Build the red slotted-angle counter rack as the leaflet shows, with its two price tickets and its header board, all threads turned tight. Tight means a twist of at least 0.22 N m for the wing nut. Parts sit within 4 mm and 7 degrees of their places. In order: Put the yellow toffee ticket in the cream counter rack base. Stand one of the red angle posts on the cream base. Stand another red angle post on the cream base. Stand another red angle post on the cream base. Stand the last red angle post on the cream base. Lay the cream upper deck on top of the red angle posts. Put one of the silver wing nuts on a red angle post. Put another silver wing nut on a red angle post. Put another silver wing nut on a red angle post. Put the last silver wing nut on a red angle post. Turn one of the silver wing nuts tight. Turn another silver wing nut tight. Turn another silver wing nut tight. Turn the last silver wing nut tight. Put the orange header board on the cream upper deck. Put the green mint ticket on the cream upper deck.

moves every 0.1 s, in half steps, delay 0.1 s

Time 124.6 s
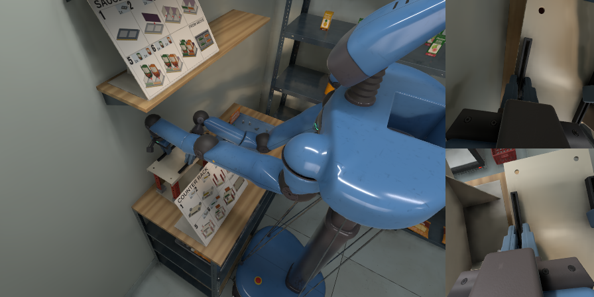C547 R463741449472586457417501556012e554713458 L435742468511598516583500444012e489671409

R497500502
hold
hold
hold
hold
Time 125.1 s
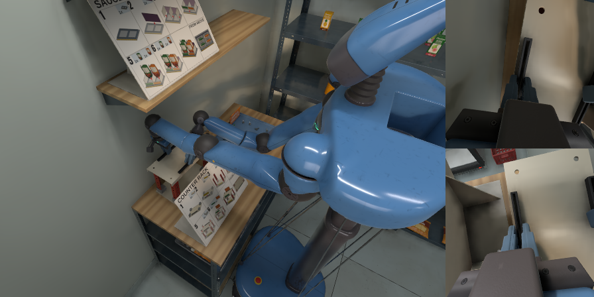C547 R463741449472586457417501556012e554713458 L435742468511598516583500444012e489671409

hold
R496498505 L498498501
R496494505 L498494501
R498494508 L499492503
R500494512 L504494507
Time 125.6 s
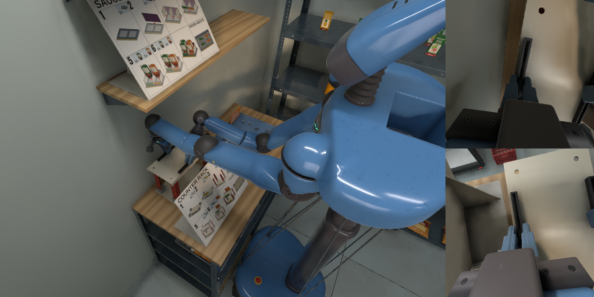C547 R463741449472586456417501556012e554713458 L435742469511598515583499444012e490672409

R504496514 L507494510501500502500
R503500512 L505498508
R501506509 L503506505
R499508506 L501508502
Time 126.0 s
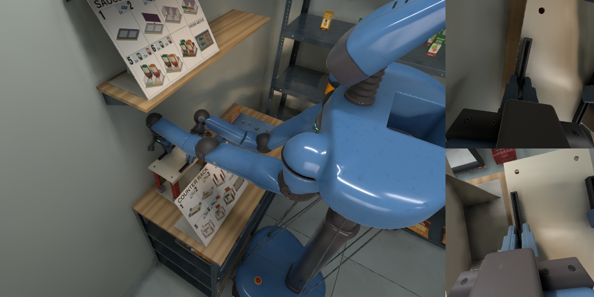C547 R464741451472586457417501556012e555714459 L436742470510598516583500444012e491674410

R498510504 L500508500
R498512504 L500512500
R496516505 L500516500
R496522505 L498520501
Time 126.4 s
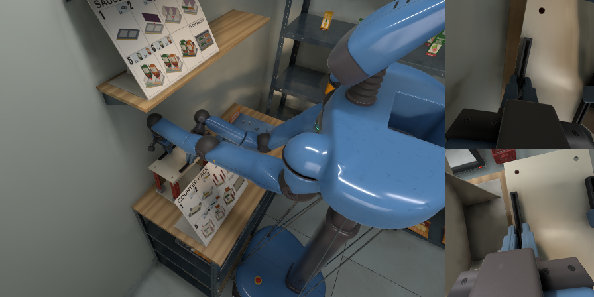C547 R464741451472586457417501556012e555714459 L436742470510598516583501444012e490672410

R497502502 L497502502
L498502501
R495502503
hold
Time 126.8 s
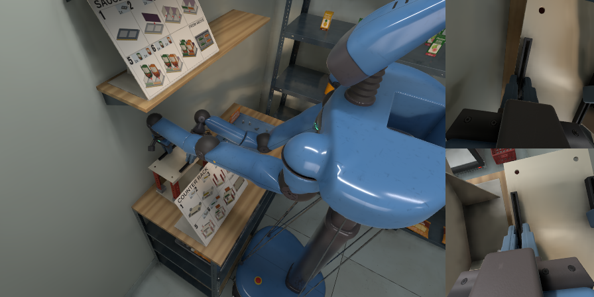C547 R464741451472586457417501556012e555714459 L436742470510598516583500444012e491673410

hold
R497502502
L499502498
R499498503501500502500 L501498497
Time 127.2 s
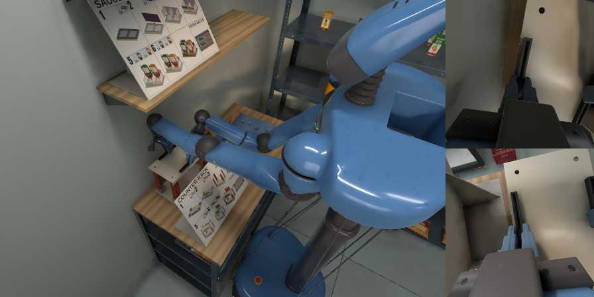C547 R464741451472586457417501556012e555714459 L436742470510598516583500444012e491674410

R499496503 L501494497498498501500
R500490500 L502488496
R503484498 L505484492
R507486496 L508484490
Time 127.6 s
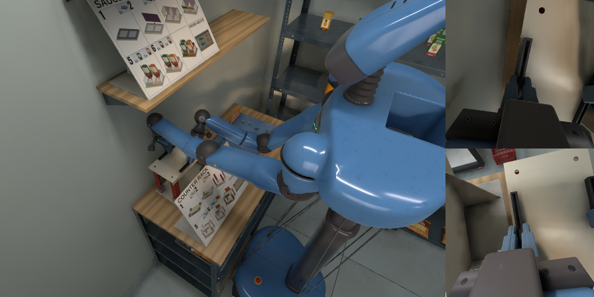C547 R465739450472586457417500555012e556714459 L436740469510598516583501445012e492679408

R507488496 L508490490
R503492498502500499500 L507492493500500500500
R502492499 L504494495
hold
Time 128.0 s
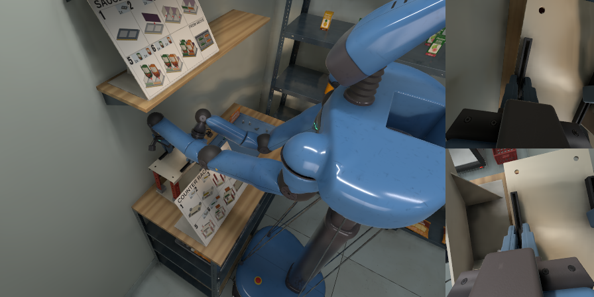C547 R466739449472586457416501555012e556715458 L437739468510598516584501445012e493683407

hold
hold
R502496499500502500500 L505498497499502498500
R502496496 L507500496
R502500496500504500500 L507504496499502498500
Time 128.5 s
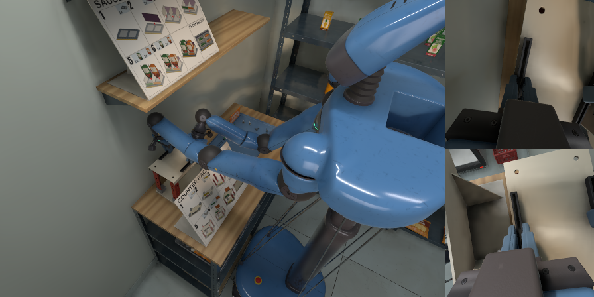C547 R466739449472586457417501555012e556715458 L438740468510598516583500445012e493683407

R502502499 L507506496499502498500
R502500499
hold
hold
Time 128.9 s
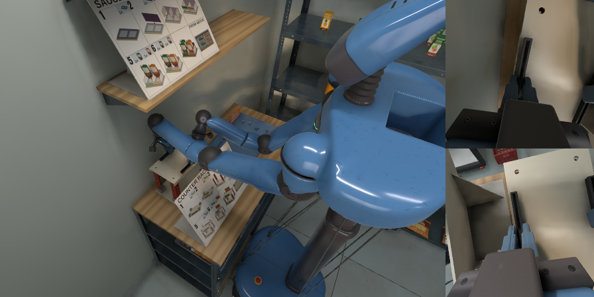C547 R466740448472586457417502556012e556715458 L438741468511598516583500444012e493684407

R499498503 L503500498
R501502502 L503504498
R501506502 L504508500
R499506503 L503508498
R498506501 L503508498
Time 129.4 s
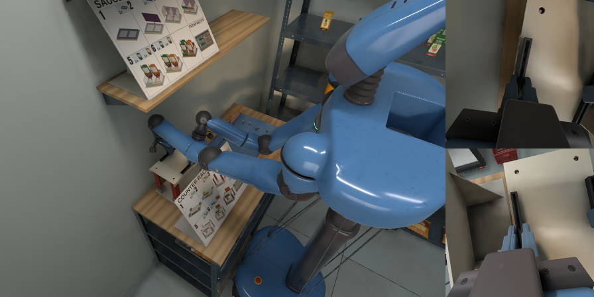C547 R466742448472586457417501556012e557716458 L438743468511598516583500444012e494684407

R498506501 L503508498
R499506503 L503508498
R499506503 L503508498
R499506503 L503508498
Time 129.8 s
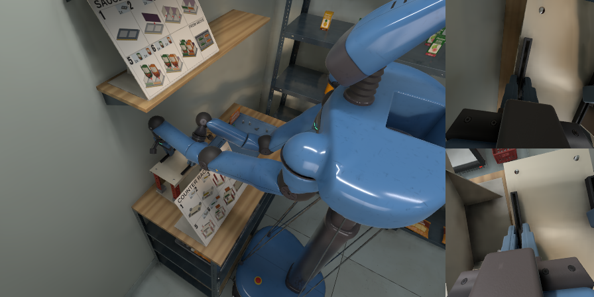C547 R466744448472586457417501556012e558716457 L438745468511598516583500444012e494684407

R498504501 L503508498
R498502501 L503506498
hold
hold
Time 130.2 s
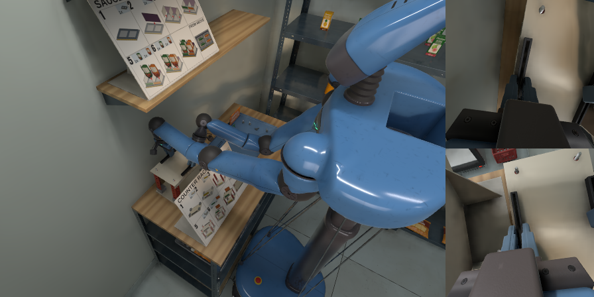C547 R466745448472586457417501556012e558716457 L438746468510598516583500444012e493683407

hold
R498498501500502500512 L503502498499500498512
L503500498
hold
hold
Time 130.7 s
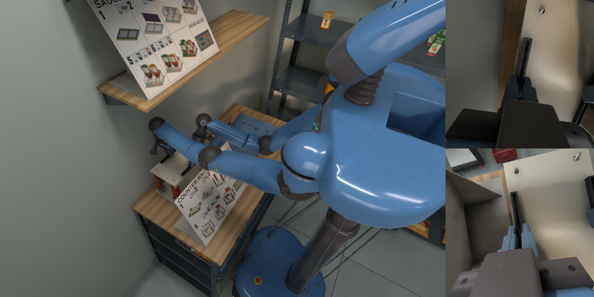C547 R466745448472586457417501556012e558716457 L438746468511598516583500444015e493684407

hold
hold
R500498500
hold
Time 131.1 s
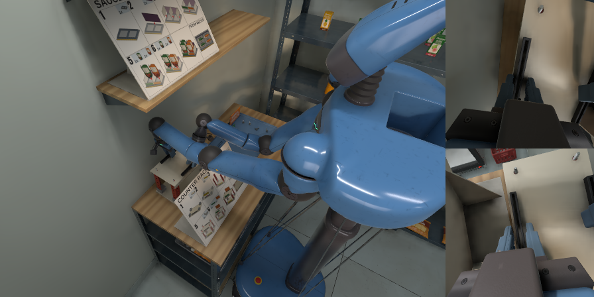C547 R466744449472586457418501557024e558716457 L439746467511598515583499444024e493683407

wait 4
R501500502 L499500503
hold
hold
hold
